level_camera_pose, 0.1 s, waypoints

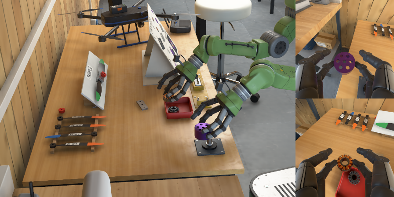R 39 870 1648, -70 64 -31, -41 0 91, 60, tips 18 -38 147, 18 38 147, -18 28 150, -18 -28 150. L 143 814 1304, -77 59 -24, -30 0 95, 71, tips 19 44 147, 18 -44 147, -18 -34 150, -18 34 149. Base. Camera 994, -2 48 88, 100 4 0
R510717662430564469459500591060t500500500i500500500m500500500r500500500 L536704576423559476470500595071t500500500i500500500m500500500r500500500 B500500500

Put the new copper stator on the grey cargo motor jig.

R525717640437563454441501581060m500488498r500512498 L536704576423559476470500595072i500499500m500512498r500488498
